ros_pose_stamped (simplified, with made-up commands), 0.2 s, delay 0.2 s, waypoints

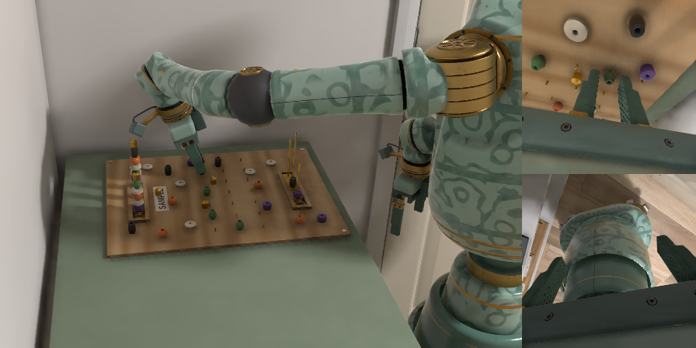R 228 -60 715, 0 0 -100, 0 -100 0, 110. L 570 260 874, -24 -25 -94, 73 -69 0, 25. Base. Camera -252 1215 1583, 49 -71 -50, -81 -59 3
right_pose: {position: {x: 0.2284, y: -0.0605, z: 0.7151}, orientation: {x: 1.000, y: 0.000, z: -0.001, w: 0.000}}
right_gripper: {position: 0.1100}
left_pose: {position: {x: 0.5697, y: 0.2605, z: 0.8739}, orientation: {x: 0.904, y: 0.390, z: -0.161, w: 0.068}}
left_gripper: {position: 0.0247}
base: {forward: 0.0000, left: 0.0000, turn_left: 0.000}

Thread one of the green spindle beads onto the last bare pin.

right_pose: {position: {x: 0.2283, y: -0.0605, z: 0.7152}, orientation: {x: 1.000, y: 0.000, z: 0.000, w: 0.000}}
left_pose: {position: {x: 0.5701, y: 0.2602, z: 0.8649}, orientation: {x: 0.904, y: 0.390, z: -0.158, w: 0.069}}
